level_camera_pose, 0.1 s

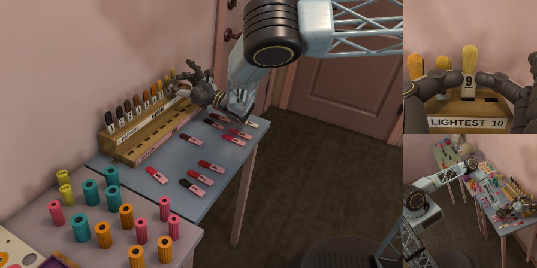R -73 536 1053, -84 -11 53, 53 -2 85, 15, tips 0 -21 158, 30 98 175, 0 17 160, -30 106 172. Camera 1464, 3 60 80, 100 -5 0
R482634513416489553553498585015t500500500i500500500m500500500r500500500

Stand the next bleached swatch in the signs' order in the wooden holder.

R482636513416489553554498584000t500505498m500492496r500503498
